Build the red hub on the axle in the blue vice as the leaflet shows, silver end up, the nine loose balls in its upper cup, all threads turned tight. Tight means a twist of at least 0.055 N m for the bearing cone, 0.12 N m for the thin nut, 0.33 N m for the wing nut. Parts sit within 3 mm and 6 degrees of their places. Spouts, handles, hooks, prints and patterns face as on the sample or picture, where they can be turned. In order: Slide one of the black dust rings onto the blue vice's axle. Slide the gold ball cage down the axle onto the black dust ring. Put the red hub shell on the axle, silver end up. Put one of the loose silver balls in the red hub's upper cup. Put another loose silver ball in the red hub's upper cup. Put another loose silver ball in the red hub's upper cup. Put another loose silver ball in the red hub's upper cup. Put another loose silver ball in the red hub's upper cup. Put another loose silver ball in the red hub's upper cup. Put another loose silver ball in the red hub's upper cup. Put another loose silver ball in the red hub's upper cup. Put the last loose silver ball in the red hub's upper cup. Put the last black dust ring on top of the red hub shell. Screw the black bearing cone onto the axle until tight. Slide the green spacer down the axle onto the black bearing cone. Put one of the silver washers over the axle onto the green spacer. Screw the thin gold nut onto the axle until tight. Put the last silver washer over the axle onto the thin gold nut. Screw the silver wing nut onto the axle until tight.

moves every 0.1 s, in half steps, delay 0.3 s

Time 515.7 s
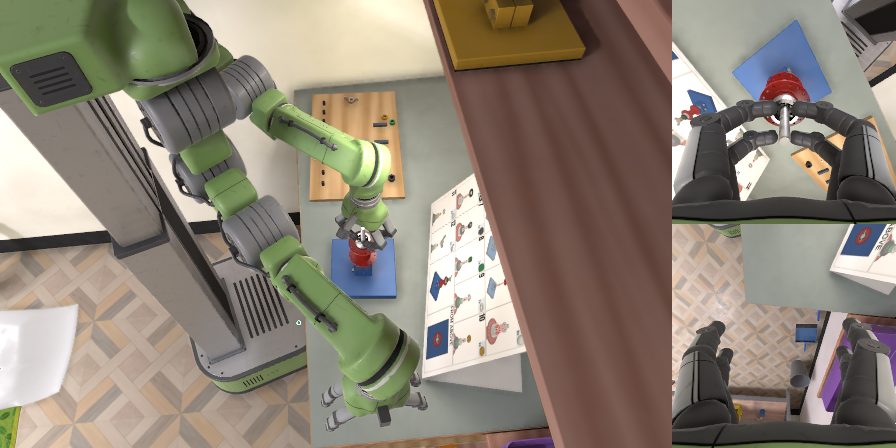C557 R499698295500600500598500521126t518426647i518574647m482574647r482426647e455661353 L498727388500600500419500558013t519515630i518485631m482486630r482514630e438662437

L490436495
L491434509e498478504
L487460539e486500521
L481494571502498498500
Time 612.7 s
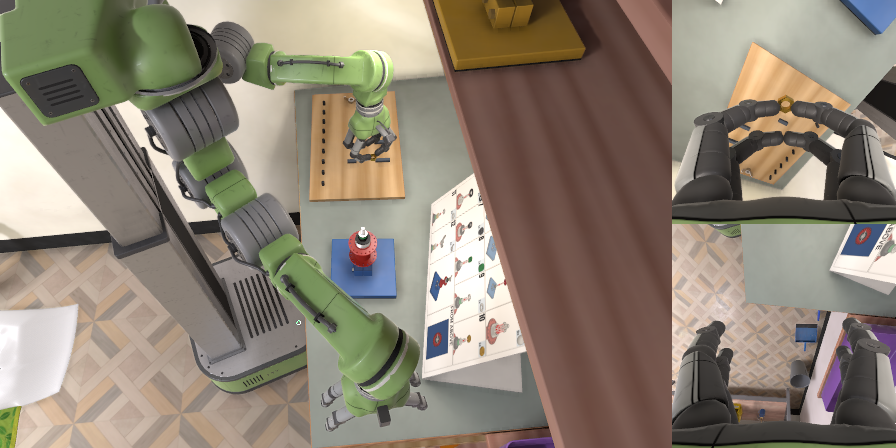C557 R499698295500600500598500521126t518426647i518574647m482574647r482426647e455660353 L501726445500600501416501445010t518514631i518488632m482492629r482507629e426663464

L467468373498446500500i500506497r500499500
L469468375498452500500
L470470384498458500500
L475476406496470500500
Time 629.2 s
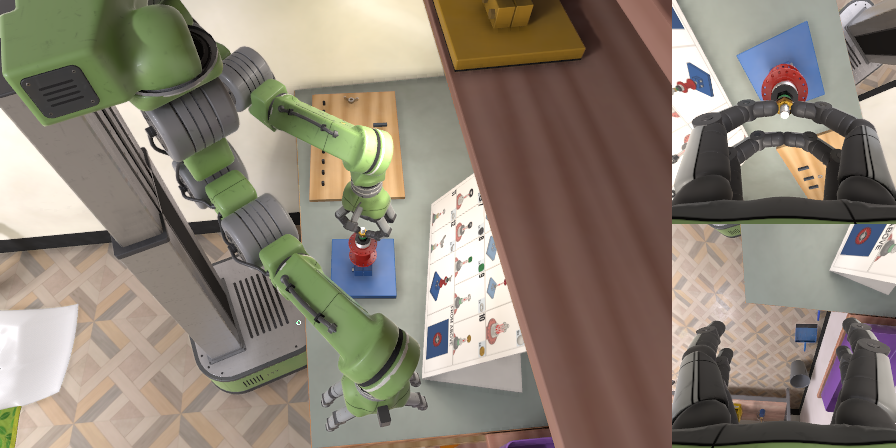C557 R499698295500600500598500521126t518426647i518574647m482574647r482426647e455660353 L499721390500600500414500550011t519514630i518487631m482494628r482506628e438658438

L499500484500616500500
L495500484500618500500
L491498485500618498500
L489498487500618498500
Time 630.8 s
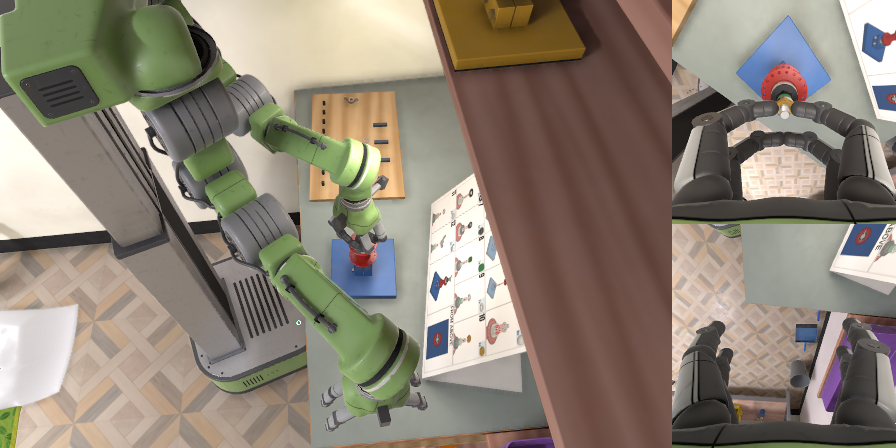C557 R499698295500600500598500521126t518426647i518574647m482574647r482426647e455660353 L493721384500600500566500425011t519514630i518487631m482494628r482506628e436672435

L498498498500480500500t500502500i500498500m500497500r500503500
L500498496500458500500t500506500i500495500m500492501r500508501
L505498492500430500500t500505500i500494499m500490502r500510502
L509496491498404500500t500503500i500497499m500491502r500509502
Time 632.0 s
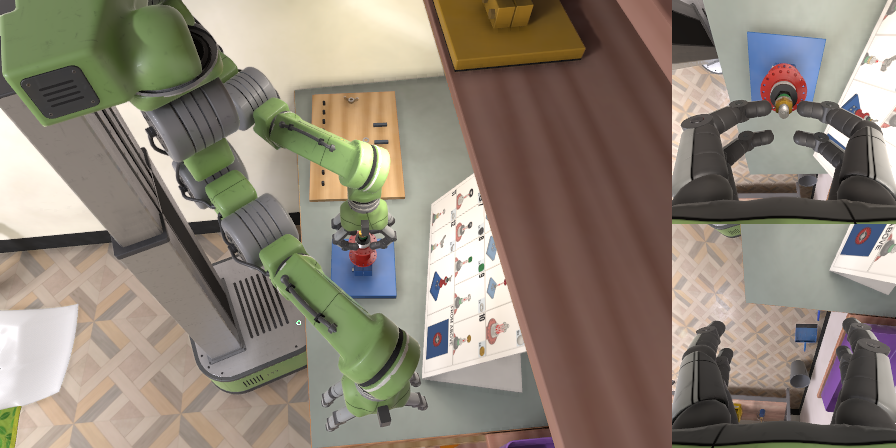C557 R499698295500600500598500521126t518426647i518574647m482574647r482426647e455660353 L497721382500600500599500515024t519520631i518480631m482481630r482519630e439665433

L505500516500390500500
L503498516500390500500
L499498518500390500500
L497498518500390500500
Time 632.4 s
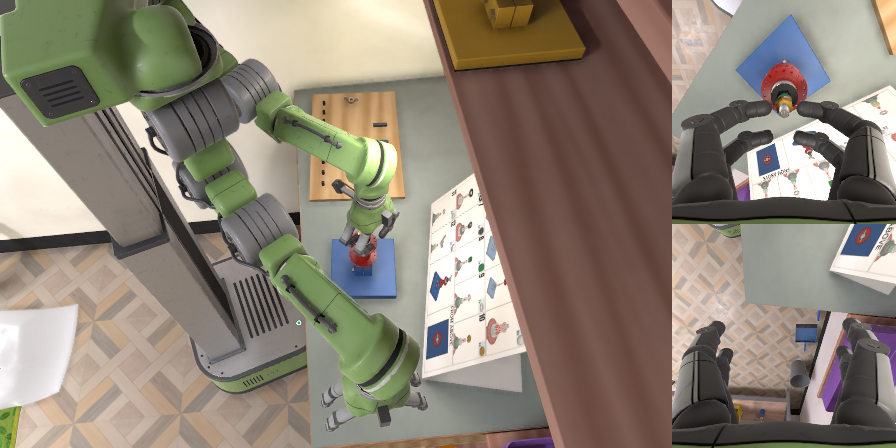C557 R499698295500600500598500521126t518426647i518574647m482574647r482426647e455660353 L500721384500600500565500576024t519520631i518480631m482480630r482519630e440661434

L493500518500390500500
L491500517500390500500
L487498515500390500500
L483498513500390500500
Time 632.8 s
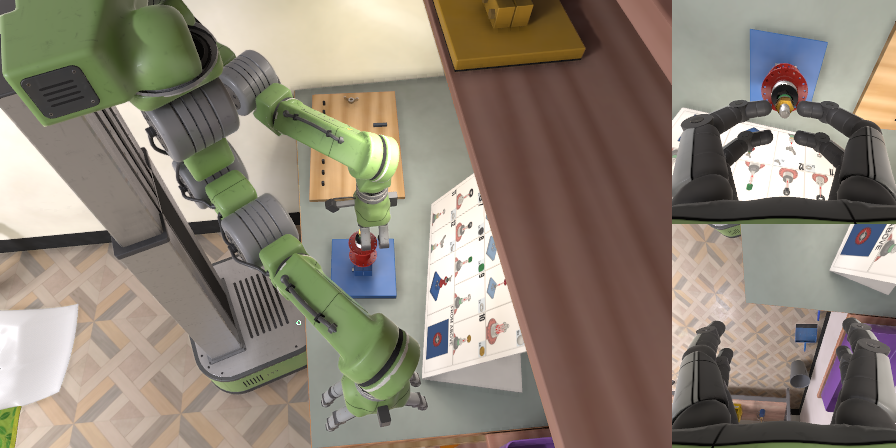C557 R499698295500600500598500521126t518426647i518574647m482574647r482426647e455660353 L501721387500600500479500598024t519520631i518480631m482480630r482520630e440657436

L481498509500390500500
L481500507500390500500
L480498503500390500500
L480500501500390500500
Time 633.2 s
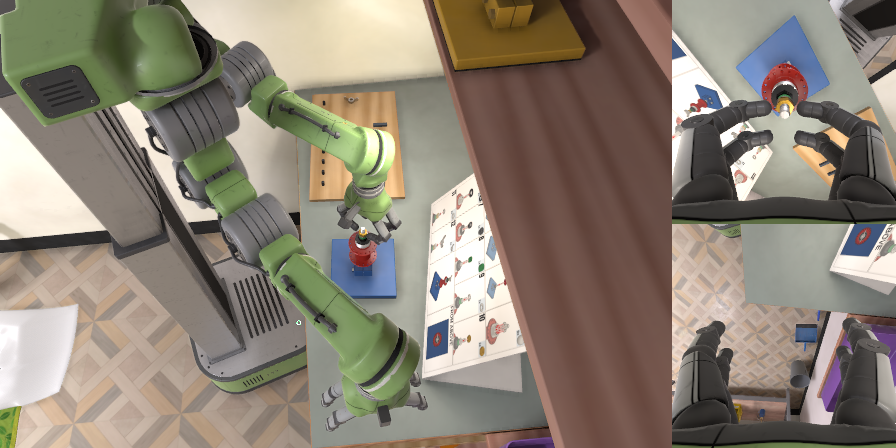C557 R499698295500600500598500521126t518426647i518574647m482574647r482426647e455660353 L499721390500600500415500552024t519520631i518480631m482480630r482520630e438654438

L482498497500390500500
L482498495500394500500t500497500i500503500m500502500r500498500
L486498493500416500500t500495500i500505500m500505500r500495500
L490500495500444500500i500505500
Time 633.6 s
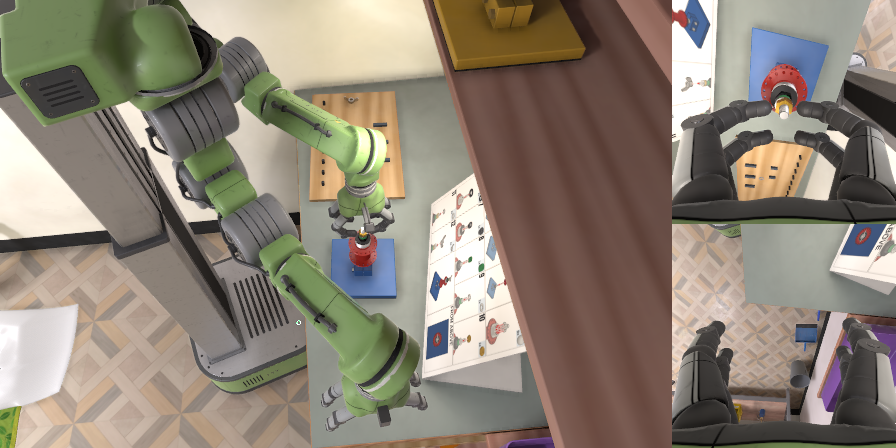C557 R499698295500600500598500521126t518426647i518574647m482574647r482426647e455660353 L495721391500600500403500474024t519520631i518480631m482480630r482520630e435653440

L494500498500472500500t500496500i500505500m500505500r500495500
Li500505500m500505500r500495500
Lt500502500i500500499m500505500r500495500e498548502
Lt500501499i500502499m500501500r500499500e498548502
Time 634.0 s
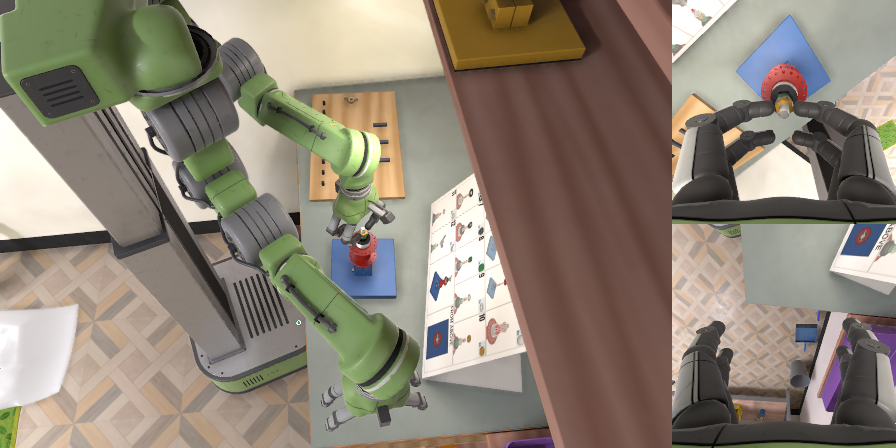C557 R499698295500600500598500521126t518426647i518574647m482574647r482426647e455660353 L493721390500600500434500425018t519516631i518483631m482483630r482517630e434653439

Lt500497497i500507496m500504497r500496497
Lt500493496i500512494m500508494r500492494
L498498502500504498500t500488494i500519489m500515490r500485490
L500498504500526498500t500483489i500526481m500521484r500479484
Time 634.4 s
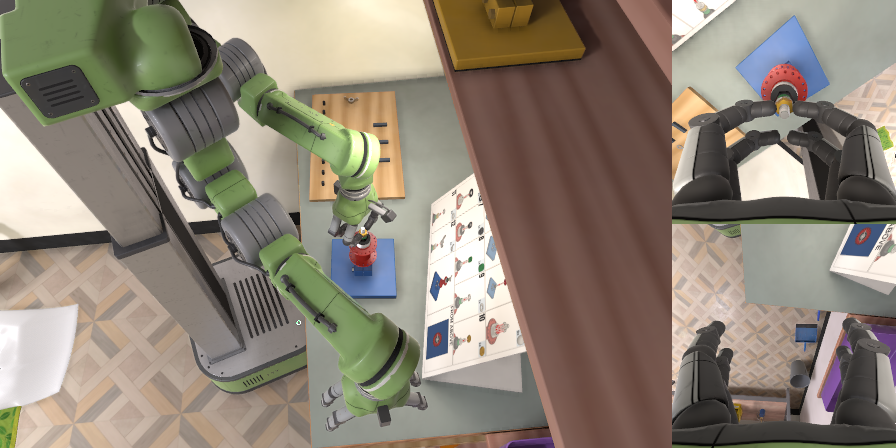C557 R499698295500600500598500521126t518426647i518574647m482574647r482426647e455660353 L493721389500600500440500420015t519516631i518485631m482488630r482512630e434654439

L504498506500554500500i500527480m500519486r500481486
L507498509500586500500t499481488i500529479m500521486r500479486
L511498509500608500500
L514498505500616500500
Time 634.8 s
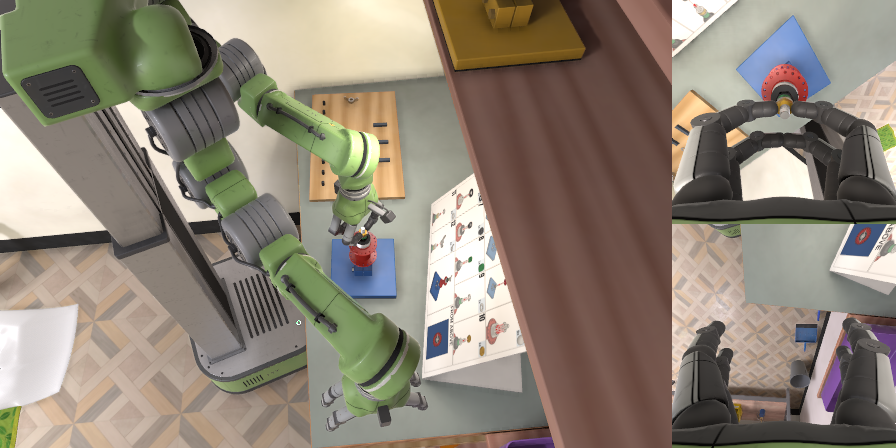C557 R499698295500600500598500521126t518426647i518574647m482574647r482426647e455660353 L493722390500600500434500425012t519514630i518486630m482494626r482506626e434654439

L516498503500618500500i500529478m500520484
L516498499500620500500
L514498497500618500500
L513498493500618498500
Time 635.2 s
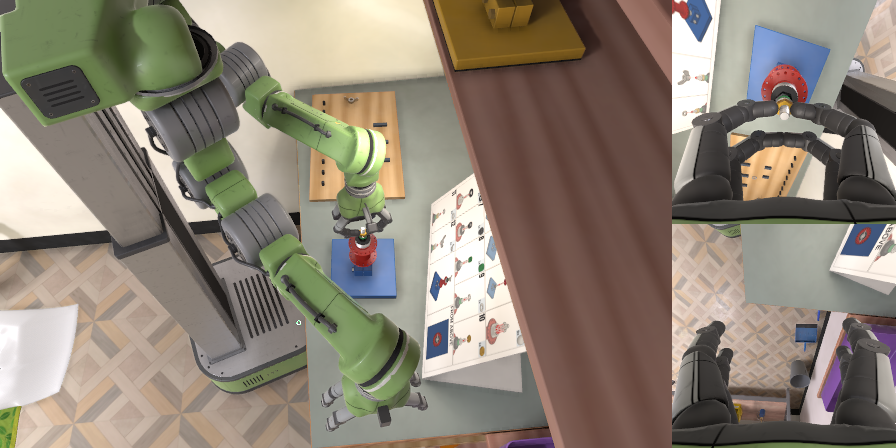C557 R499698295500600500598500521126t518426647i518574647m482574647r482426647e455660353 L496722391500600500401500488011t517513630i518486631m482495627r482505627e435657439

L511498489500620498500
L507498486500620500500
L505498484500618500500
L501498484500618500500
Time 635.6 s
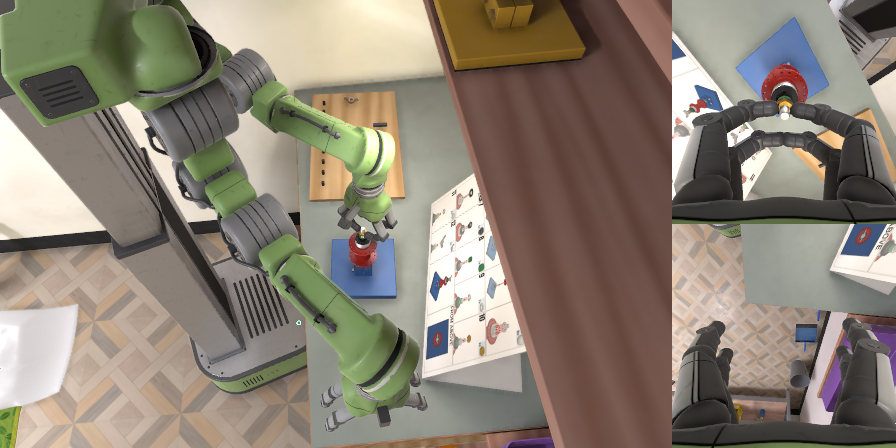C557 R499698295500600500598500521126t518426647i518574647m482574647r482426647e455660353 L499722390500600500427500568011t517513630i518487631m482495627r482505627e438659438

L497498484500620498500
L493498483498618498500
L489498485500618500500
L487498487500618500500
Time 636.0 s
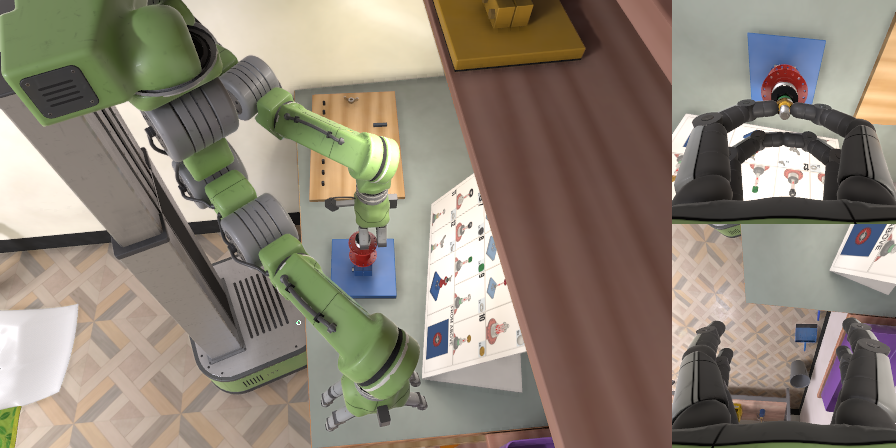C557 R499698295500600500598500521126t518426647i518574647m482574647r482426647e455660353 L501722386500600500506500600011t517513630i518487631m482495627r482505627e441661435

L485498491500614500500
L486498493498594500500
L488498497498572500500
L488498497500560500500t501482487i499530477
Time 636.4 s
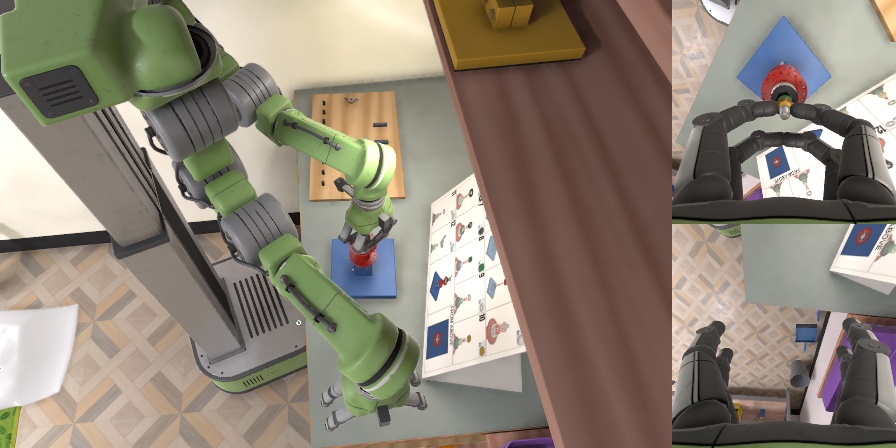C557 R499698295500600500598500521126t518426647i518574647m482574647r482426647e455660353 L499722383500600500580500559011t517513630i518486631m482495627r482505627e440664433

L488498499500558500500i499529477
L488498499500558500500i499529477
L488498501500556500500i499530477
L488498503498556500500i499530477
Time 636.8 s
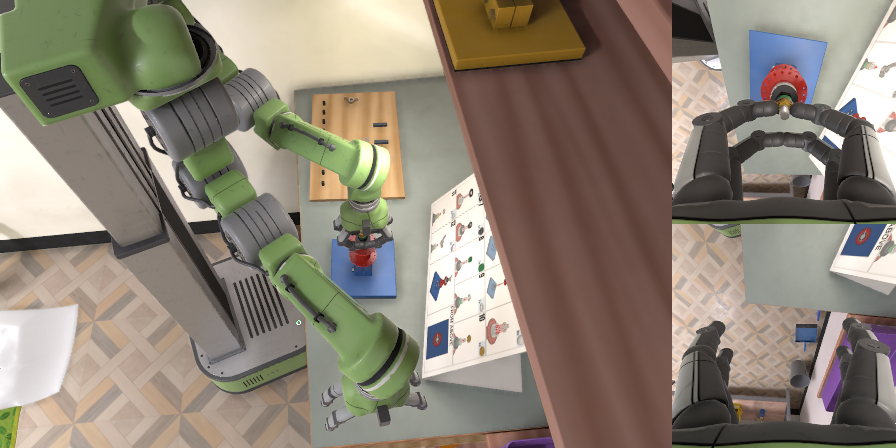C557 R499698295500600500598500521126t518426647i518574647m482574647r482426647e455660353 L497722382500600500600500505011t517513630i518486631m482495627r482505627e439667433

L488500503498558500500i498530477
L490500503500558500500i498529477
L490500505500558500500i498530477
L490500505500558500500i498530477
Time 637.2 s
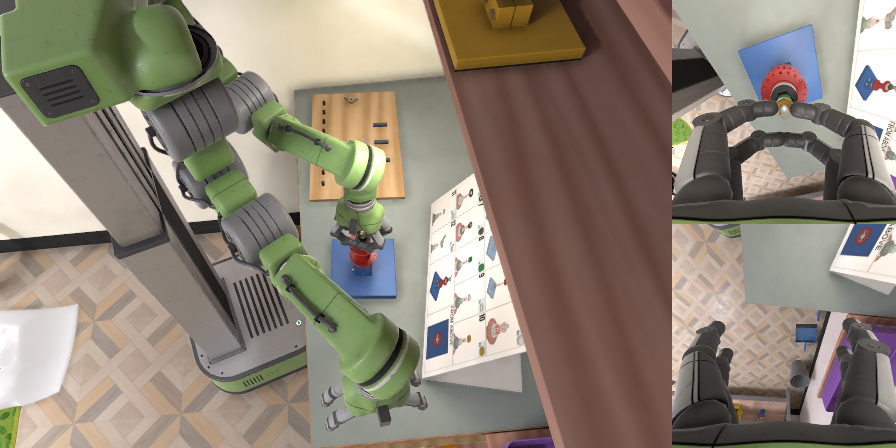C557 R499698295500600500598500521126t518426647i518574647m482574647r482426647e455660353 L495721383500600500593500463011t518513631i518487631m482495627r482505627e438669434

L490500505500558500500i498529477
L491500507500556500500i498530476
L491498507500552500500i498530477
L494498506500534500500i498530477
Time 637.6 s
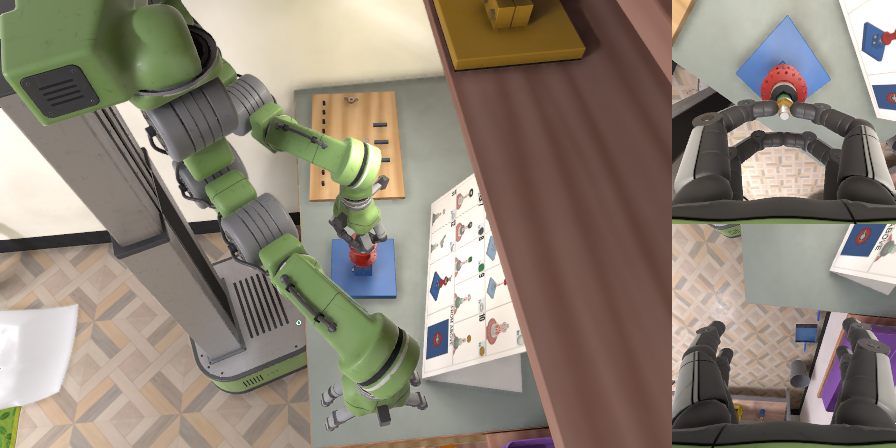C557 R499698295500600500598500521126t518426647i518574647m482574647r482426647e455660353 L493722384500600500569500428011t518513631i518486631m482495627r482505627e436672435

Li498529476
Li498529476
L496500500i498529476
Lt501485490i498524483m500516488r500484489
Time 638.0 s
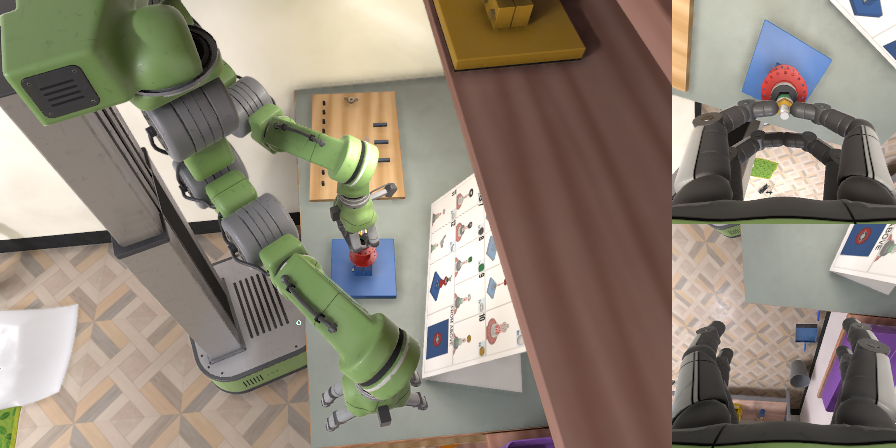C557 R499698295500600500598500521126t518426647i518574647m482574647r482426647e455660353 L492721385500600500541500409011t518513631i518487631m482495627r482505627e435674436

L496498500500498500500t500495497i499509496m500506497r500494497
L496498500500494500500t500501500i500500501m500500501r500500501
L498498498500480500500t500502500i500499500m500499500r500501500
L500498496500460500500t500502500i500498500m500498500r500502500
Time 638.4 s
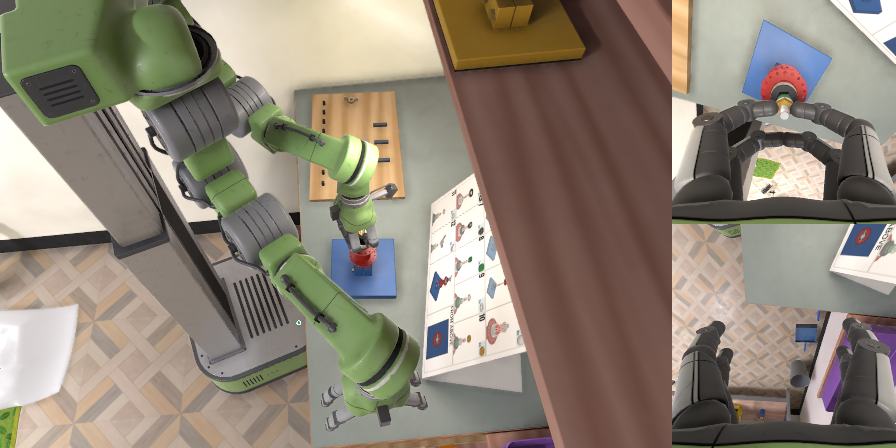C557 R499698295500600500598500521126t518426647i518574647m482574647r482426647e455660353 L492721385500600500539500408011t518513631i518487631m482495627r482505627e435674436

L505498492500430500500t500502500i500498499m500498499r500502499
L509498491500406500500t500505500i500495499m500493500r500507500
L511498491500394500500t500508501i500493499m500490502r500510502
L512498495500392500500t500505500i500493499m500490502r500510502
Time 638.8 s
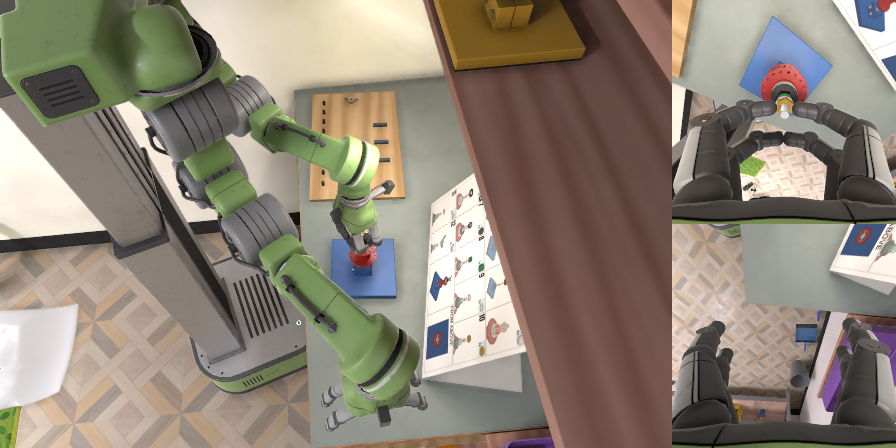C557 R499698295500600500598500521126t518426647i518574647m482574647r482426647e455660353 L493721384500600500558500419015t518515631i518484632m482493628r482507628e436673435

L514498499500392498500t500501499i500498499m500493502r500507502
L514498501500392498500t500498499i500501500
L514498503500392500500i500503500r500502501
L514498507498392500500
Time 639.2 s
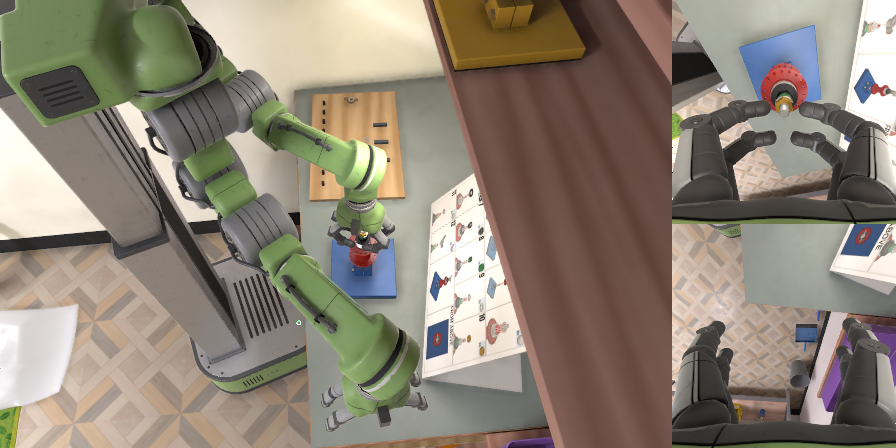C557 R499698295500600500598500521126t518426647i518574647m482574647r482426647e455660353 L496721382500600500598500483028t518522631i518478631m482483630r482517629e438668433

L511498511498392500500
L509500515500392500500
L507498517500390500500e504490504
L503498516500392500500
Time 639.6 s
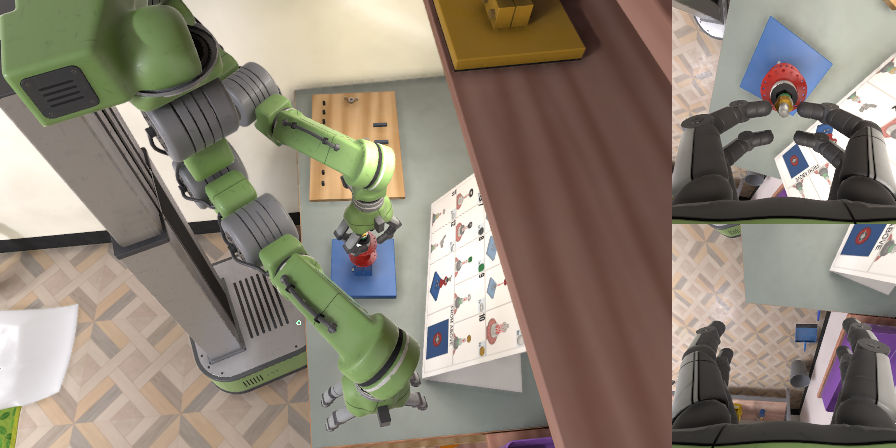C557 R499698295500600500598500521126t518426647i518574647m482574647r482426647e455660353 L499721383500600500581500558024t518520630i518480631m482481630r482519630e440663433

L499498516500392500500
L497500518500396500500t500497500i500503500m500502500r500498500
L497500514500418500500t500495500i500505500m500505500r500495500
L495500510500446500500
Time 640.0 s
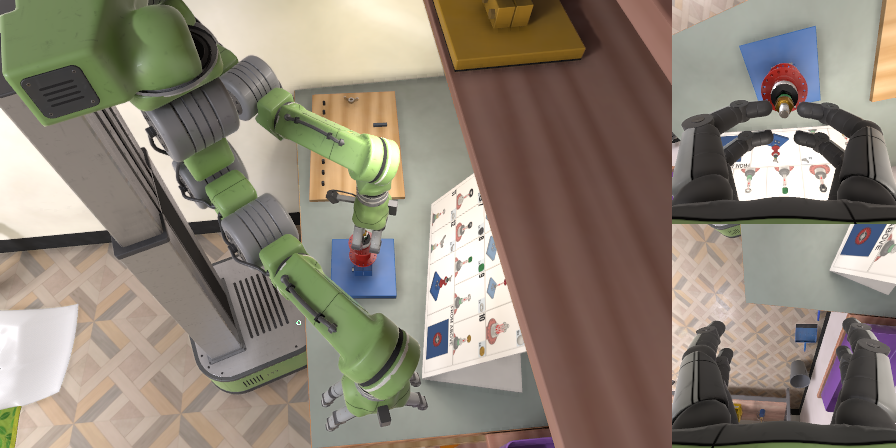C557 R499698295500600500598500521126t518426647i518574647m482574647r482426647e455660353 L501721386500600500524500597024t518520630i518480630m482481630r482519630e441660435

L496498504500472500500t500496500i500505500m500505500r500495500
Li500505500m500505500r500495500
L498498502t500502500i500501500m500505500r500495500
Lt500500499i500503498m500502499r500498499
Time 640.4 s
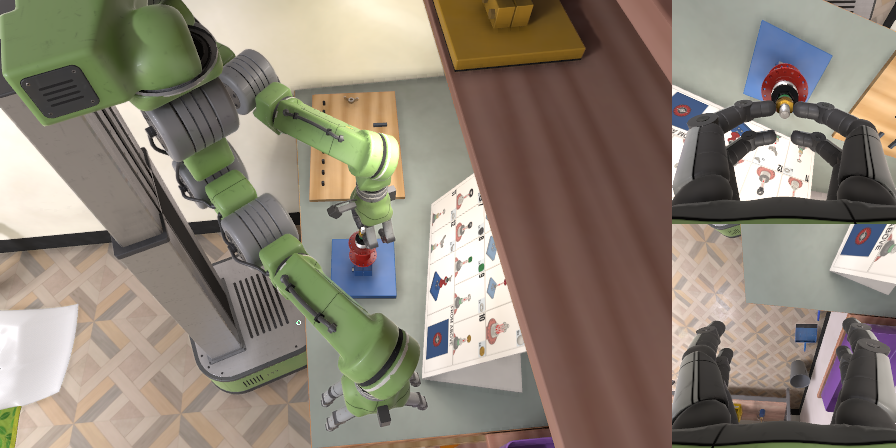C557 R499698295500600500598500521126t518426647i518574647m482574647r482426647e455660353 L501722388500600500462500593015t518516630i518485631m482485630r482515630e440658436

Lt500495497i500508495m500506496r500494496
Lt500491495i500514492m500510493r500490493
Le498520500
L496498504t501490496i500515493m500509496r500491496
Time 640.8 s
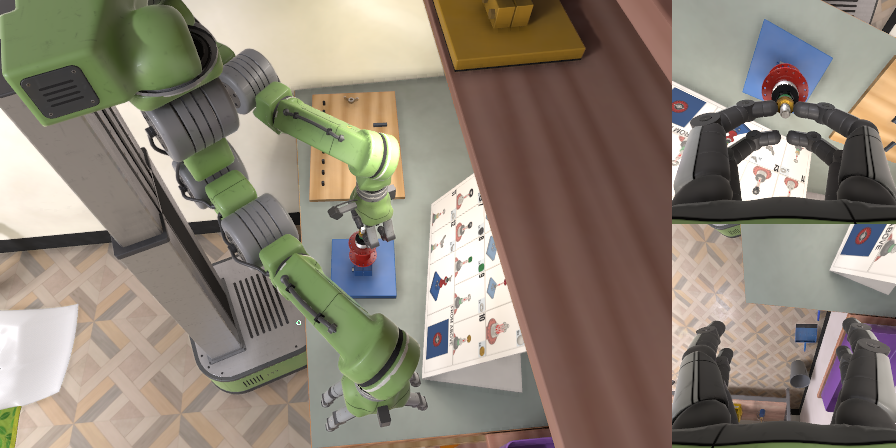C557 R499698295500600500598500521126t518426647i518574647m482574647r482426647e455660353 L501722388500600500461500592014t518516630i518486631m482489630r482511630e440658437

Li500516492
hold
Lt500491495
L496500502
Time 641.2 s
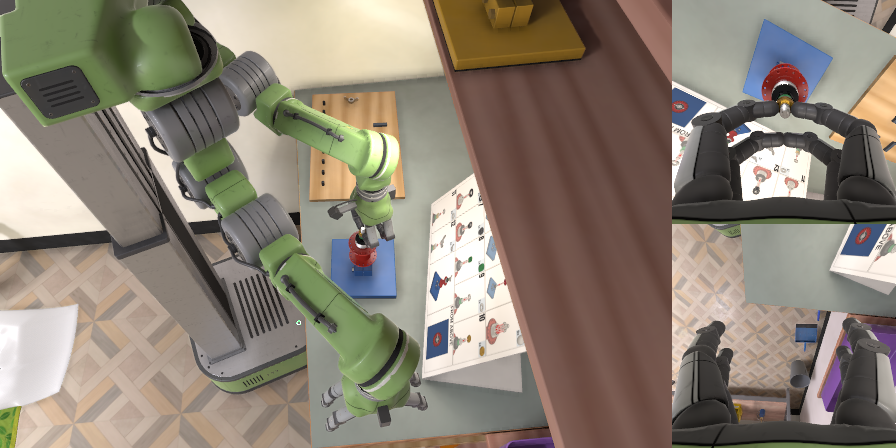C557 R499698295500600500598500521126t518426647i518574647m482574647r482426647e455660353 L501721388500600500461500592011t518514630i518487631m482494627r482506627e440659437

L496500500500514498500t499487491i500523484m500515490r500485490
L498500496500538498500t499482487i500529478m500521484r500479484
L498500494500556500500t500482487i500529477m500521483r500479483
L499500492500562500500t501480486i500531476m500523482r500477482
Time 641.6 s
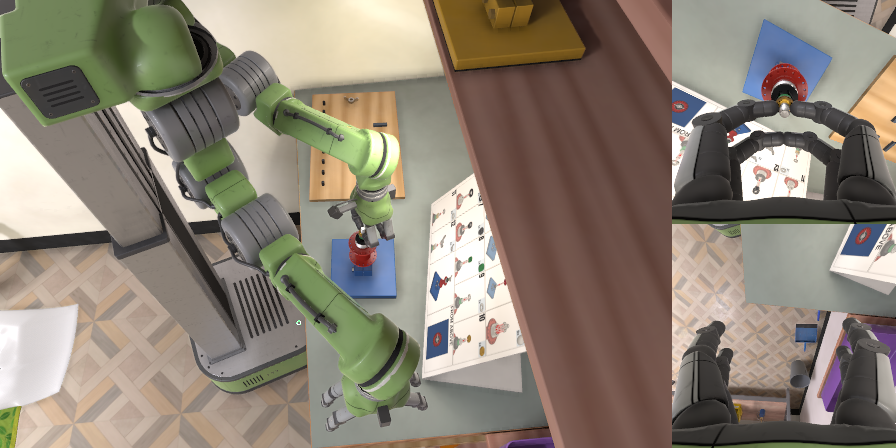C557 R499698295500600500598500521126t518426647i518574647m482574647r482426647e455660353 L501721388500600500462500592011t519513630i518487631m482494628r482506628e440659437

L498500494500556500500m500522483r500478483
L496500496500538500500
L494500498500526500500
L496498502500500500500
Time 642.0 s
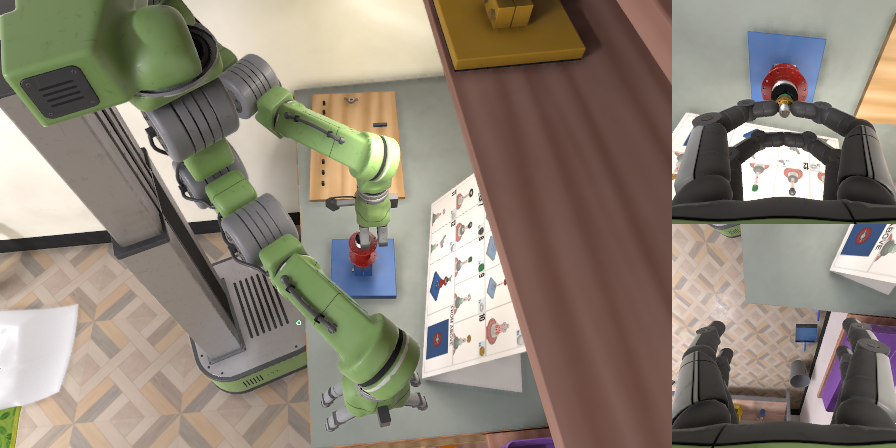C557 R499698295500600500598500521126t518426647i518574647m482574647r482426647e455660353 L501721387500600500500500600011t519513630i518486631m482495627r482506627e441660436

hold
hold
hold
hold
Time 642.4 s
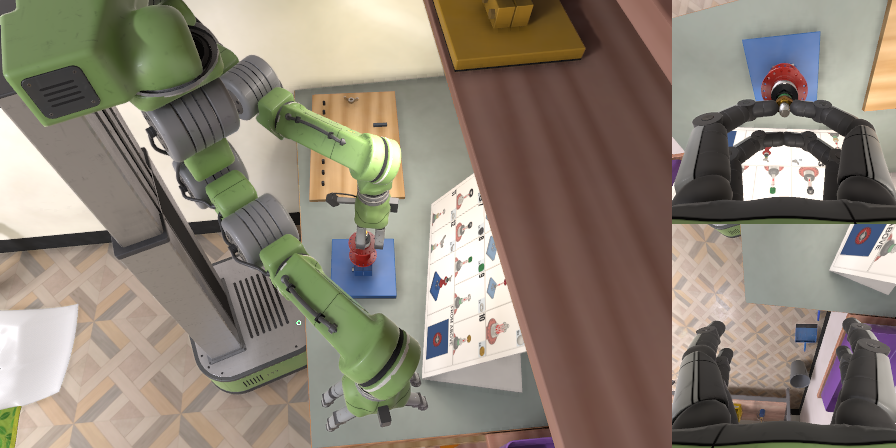C557 R499698295500600500598500521126t518426647i518574647m482574647r482426647e455660353 L501721386499600500510500599011t520513630i518486631m482495627r482506628e441660435

L496498502500496498500t499482488i501529478m500520485r500479485
L496498504500492498500t499491495i500515492m500510494r500490494
L496498506500480498500t500501500i500501500m500501500r500499500
L497498508498464500500i500499500m500499500r500501500
L495500512498438500500t500502500i500498500m500498500r500502500
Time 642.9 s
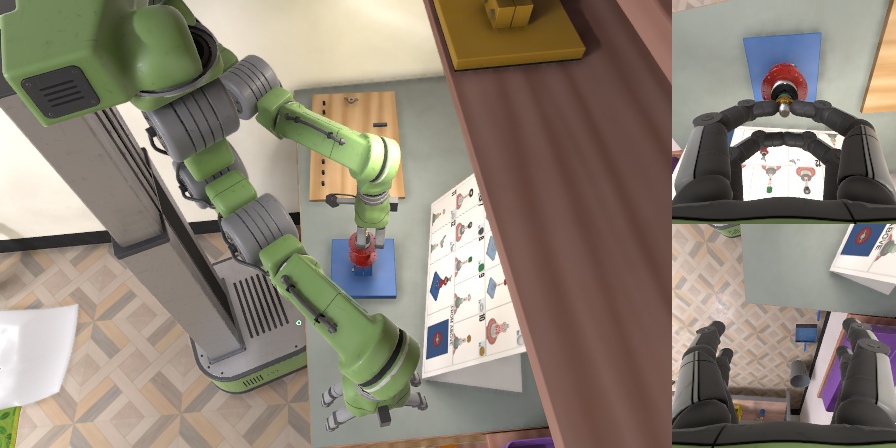C557 R499698295500600500598500521126t518426647i518574647m482574647r482426647e455660353 L501721386500600500508500600011t519513631i518487631m482495628r482505628e441660435

L493500516500414500500t500503500i500498500m500498499r500502499
L491500515500404500500t500504500i500496500m500497500r500503500
L491500513500404500500t499498500i500502499m500497502r500502502
L491500509500424500500t499493498i500508496m500503500r500496500
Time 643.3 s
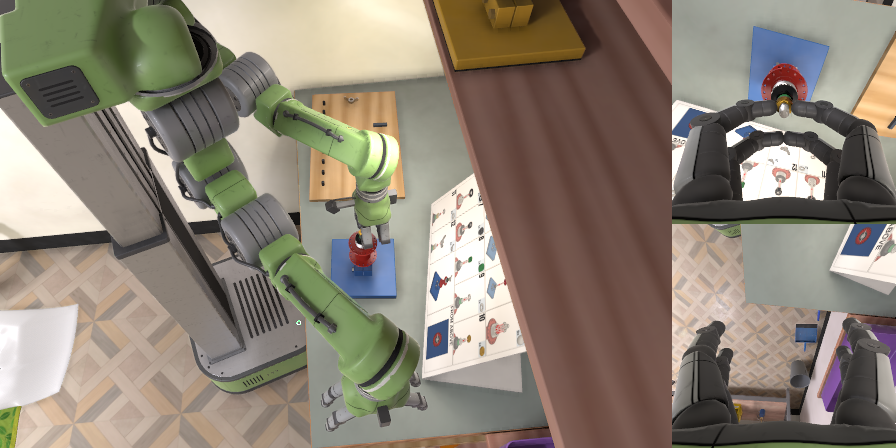C557 R499698295500600500598500521126t518426647i518574647m482574647r482426647e455660353 L501721388500600500473500596014t519515631i518485632m482493628r482508629e440659436

L491498507500450500500t499489496i500515493m500509496r500490496
L494498504500474500500t500489494i500516491m500513493r500487492
hold
Lt500490494i500516491m500511494r500490494e500530500
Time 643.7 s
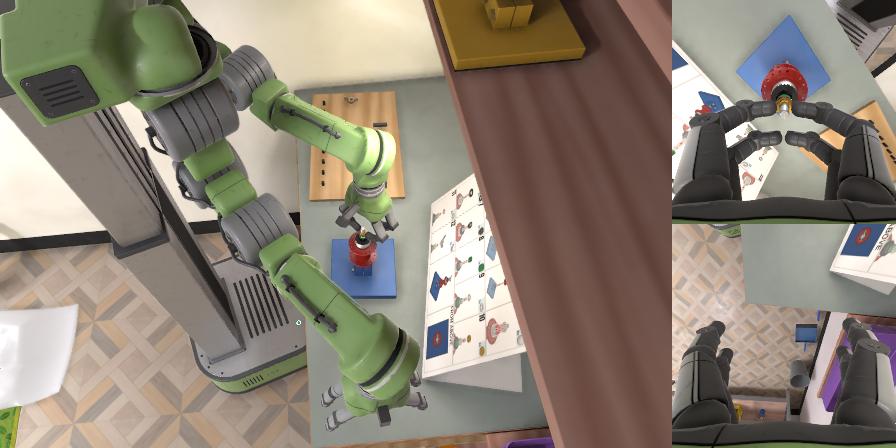C557 R499698295500600500598500521126t518426647i518574647m482574647r482426647e455660353 L499721390500600500423500564012t518514630i518486631m482492629r482508629e438657438

hold
Li500515492m500509495
Lt500491495i500514493r500491495
L498498502500506498500t501489494i500516491m500510494r500489494
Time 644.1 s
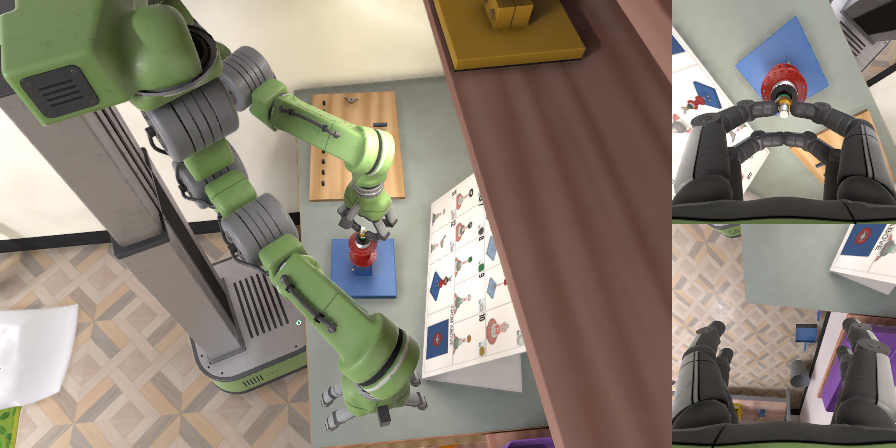C557 R499698295500600500598500521126t518426647i518574647m482574647r482426647e455660353 L499721390500600500418500558011t518513631i518486631m482495628r482506628e438658438

L500500498500526498500t501484489i500524484m500518487r500482487
L504500496500548500500t500480485i500529478m500522482r500477481
L504500494500560500500m500523482
L503500492500562500500t499479485i500530477r500476481
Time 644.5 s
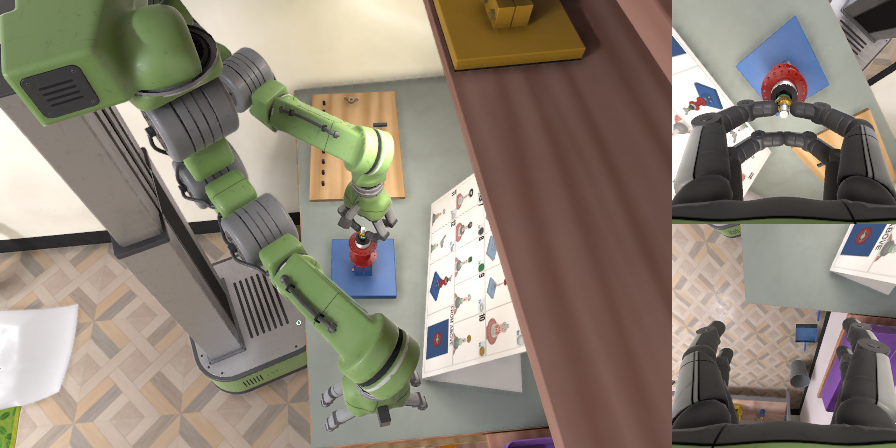C557 R499698295500600500598500521126t518426647i518574647m482574647r482426647e455660353 L499721390501600500421500561011t518513631i518486631m482495628r482506628e438659438

L503500492500562500500t501479485m500524482
L503500492500562500500
L501500492500562500500
L499500490500564500500
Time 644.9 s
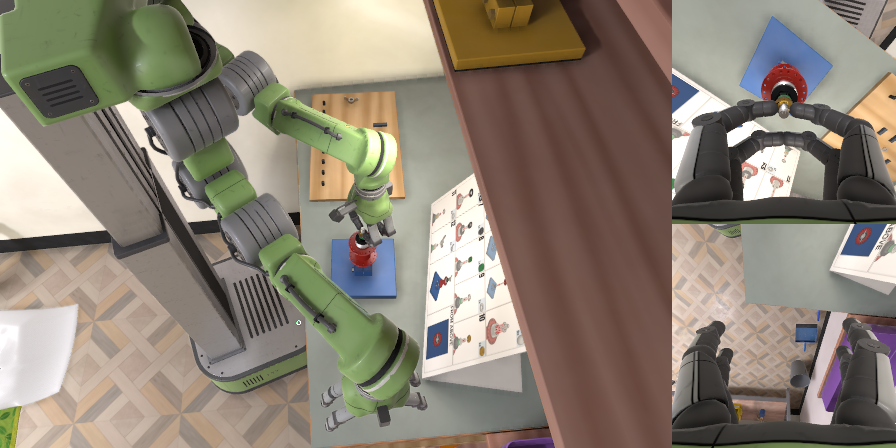C557 R499698295500600500598500521126t518426647i518574647m482574647r482426647e455660353 L500721389500600500453500588011t517513631i518486631m482495628r482505628e439659437

L497502490500564498500
L495502492500560498500
L494502494500544500500
L494502496500530500500
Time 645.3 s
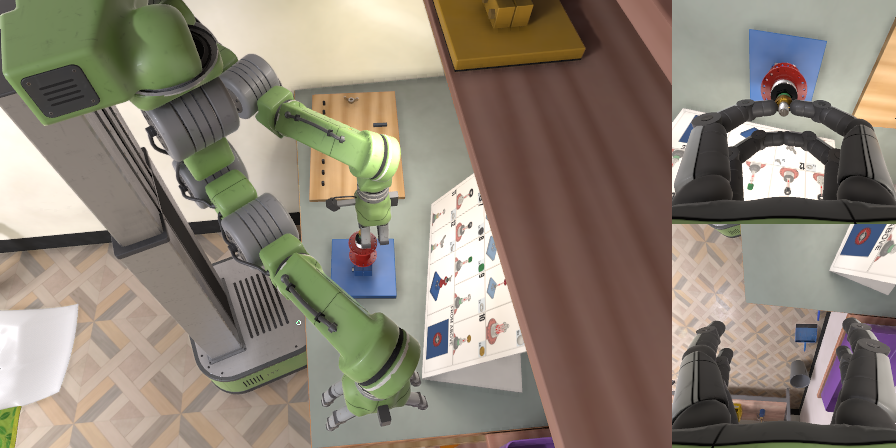C557 R499698295500600500598500521126t518426647i518574647m482574647r482426647e455660353 L501721387500600500497500600011t519513631i518486632m482495629r482505629e441660436

L498498502500496500500
hold
hold
hold
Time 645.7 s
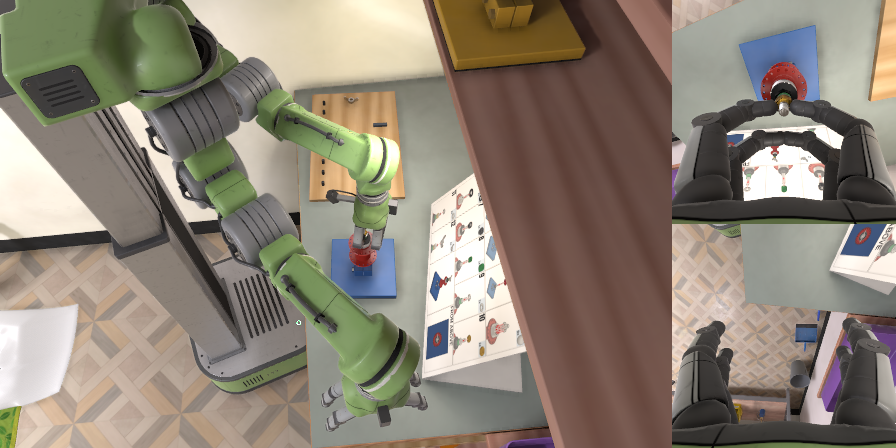C557 R499698295500600500598500521126t518426647i518574647m482574647r482426647e455660353 L501721386501600500524500597011t520513631i518485632m482495629r482505629e441661435

hold
Lt499483488i500526482m500520485r500480485
L498492502t500493496i500511494m500508495r500491495
L498472502t500501500i500500501m500501500r500499500
L498454504498502500500i500499500m500499500r500501500
L497456520498506500500t500504500i500496500m500497500r500503500
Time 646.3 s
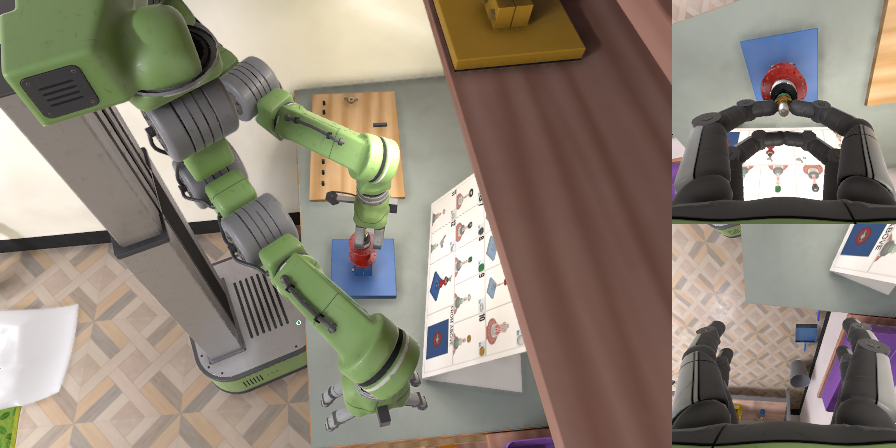C557 R499698295500600500598500521126t518426647i518574647m482574647r482426647e455660353 L501721386500600500518500598011t519513632i518486632m482495629r482505629e441661435

L495480544500512500500t500507500i500493500m500491500r500509500
L498504576502520500500t500507500i500492499m500488501r500512501
L498524604502530500500i500496499m500489501
L499536622500536500500i500499499
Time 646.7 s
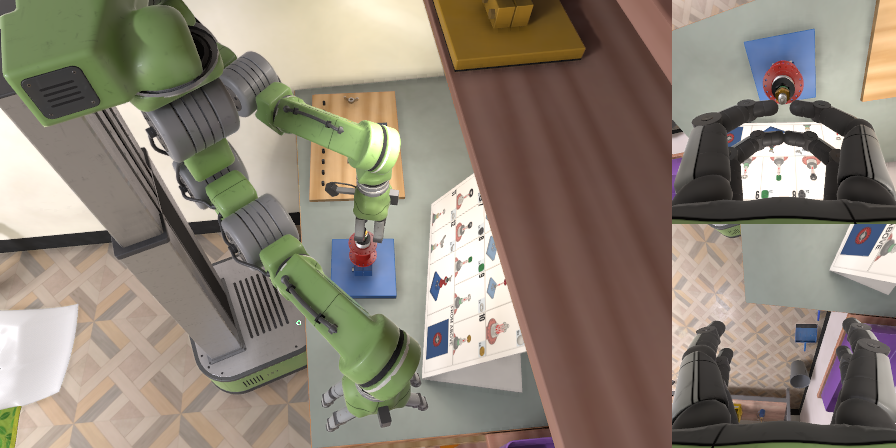C557 R499698295500600500598500521126t518426647i518574647m482574647r482426647e455660353 L501714387501600499519501598012t519513631i518485632m482493629r482507630e440658436

L499542626500540500500t499500499
L499546624502544500500
L499550620502548500500
L499552618502548500500
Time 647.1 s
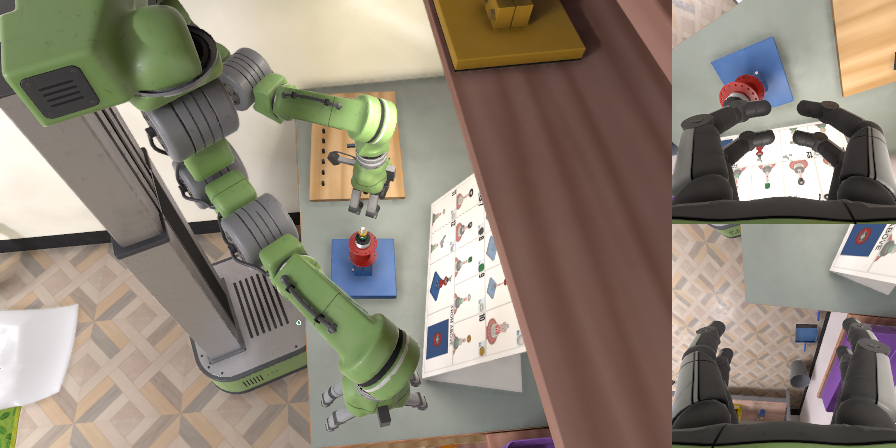C557 R499698295500600500598500521126t518426647i518574647m482574647r482426647e455660353 L501718407501600499539501592025t519520631i518479631m482482630r482518631e435666448

L499556618502548500500
L499558618502548500500
L499558618502548500500
L500558616502544498500
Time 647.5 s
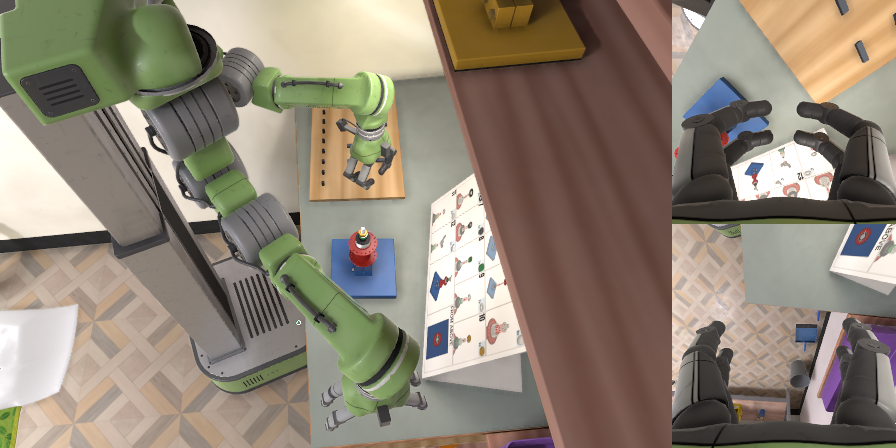C557 R499698295500600500598500521126t518426647i518574647m482574647r482426647e455660353 L502728433501600499567501574024t518520630i518480631m482481630r482519631e429676460

L500562616502542498500
L498562612502538498500
L500558606502532498500
L500544584502522498500
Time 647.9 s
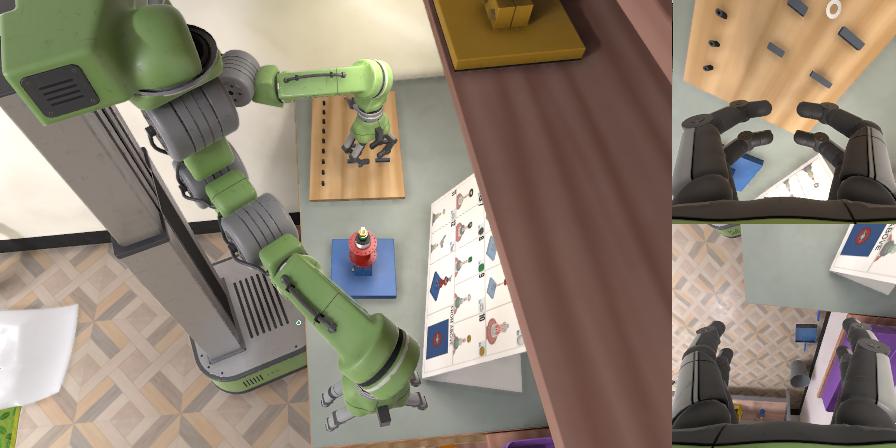C557 R499698295500600500598500521126t518426647i518574647m482574647r482426647e455660353 L502741459500600499588501547024t518520630i518480631m482481630r482519631e425684469

L500530558502512498500
L500514530
hold
hold
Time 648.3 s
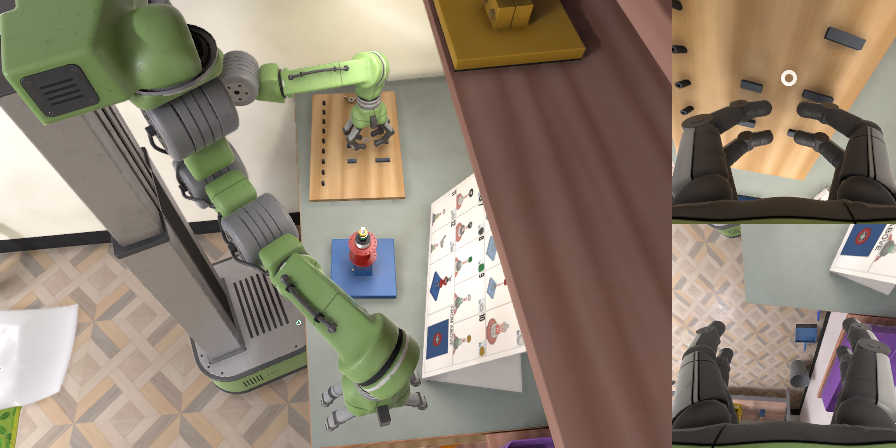C557 R499698295500600500598500521126t518426647i518574647m482574647r482426647e455660353 L502753480500600499597500525024t518520630i518480631m482481630r482519631e425689475

L498498500500500500500
L498500500
L498502500
L496516500
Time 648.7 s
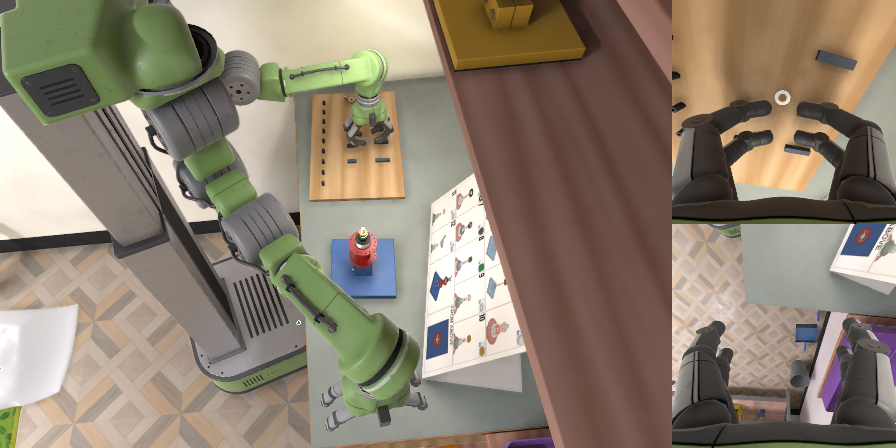C557 R499698295500600500598500521126t518426647i518574647m482574647r482426647e455660353 L502755484500600500597500524024t518520630i518480631m482481630r482519631e425690476

L496528500
L496530500
L498520500
L498512502
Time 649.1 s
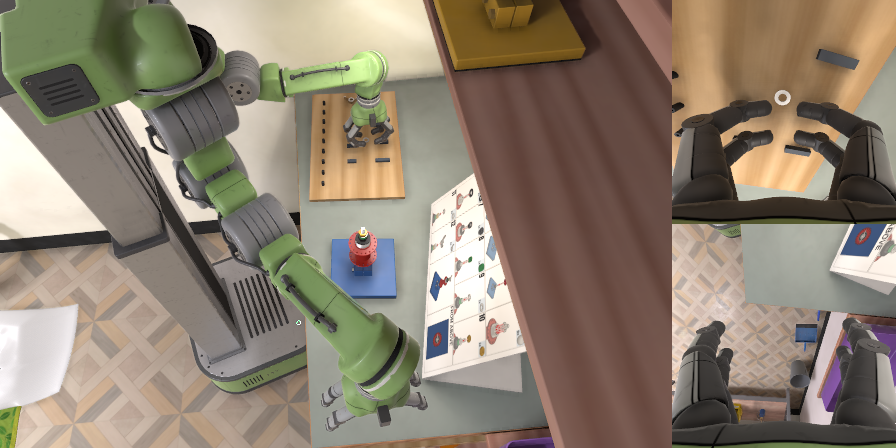C557 R499698295500600500598500521126t518426647i518574647m482574647r482426647e455660353 L502757484500600500597500524024t518520630i518480631m482481630r482519631e425690476

hold
L496502500r500501500
Lt500497500i500502500m500502500r500498500
Lt500495500i500505500m500504500r500495500
